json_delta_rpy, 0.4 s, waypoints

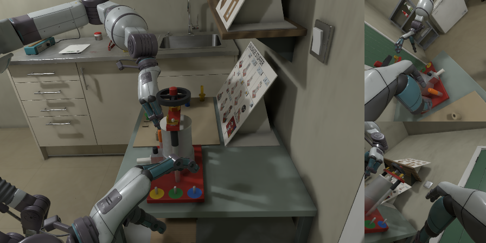R 817 -342 1012, 66 46 -59, 42 42 81, 119, tips 21 -14 152, 30 130 154, 6 130 154. L 742 33 978, 26 -1 -97, -8 100 -3, 24, tips 21 -28 153, 22 -88 155, 9 -55 86. Base. Camera 875 -734 1419, -6 86 -51, 100 4 -6

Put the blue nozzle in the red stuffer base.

{"right": {"position": {"x": -0.1, "y": 0.3, "z": 0.7}, "rotation": {"roll": 0.0, "pitch": 0.0, "yaw": -0.1}, "thumb": {"thumb_x": -0.1, "thumb_y": 0.1, "thumb_z": 0.0}, "index": {"index_x": 0.0, "index_y": -0.2, "index_z": 0.1}, "middle": {"middle_x": -0.1, "middle_y": -0.1, "middle_z": 0.0}}, "left": {"position": {"x": 28.1, "y": 129.9, "z": 22.6}, "rotation": {"roll": 0.3, "pitch": 0.1, "yaw": 25.6}, "grip": 0.23, "thumb": {"thumb_x": 0.1, "thumb_y": 2.8, "thumb_z": 0.5}, "index": {"index_x": -0.4, "index_y": -2.3, "index_z": -0.1}, "middle": {"middle_x": 0.0, "middle_y": 0.1, "middle_z": 6.6}}, "base": {"forward": 0.1, "left": 0.0, "turn_left": 0.0}}
